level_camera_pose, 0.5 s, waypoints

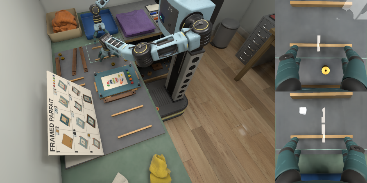R -283 805 1011, 13 93 -34, -94 0 -34, 112, tips 19 -66 131, 19 66 131, -19 67 131, -19 -66 130. L -219 806 830, -12 93 35, 94 0 34, 112, tips 19 66 131, 19 -67 131, -19 -66 131, -19 66 131. Base. Camera 1636, 0 84 54, 100 1 0
R429701503513593466406500466112t500500500i500500500m500500500r500500500 L445702458488593535594500534112t500500500i500500500m500500500r500500500 B500500500

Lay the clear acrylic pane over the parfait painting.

R436691483513593465406500466112m500499501r500500501 L452691439487593536594500534112i500501500r500499500
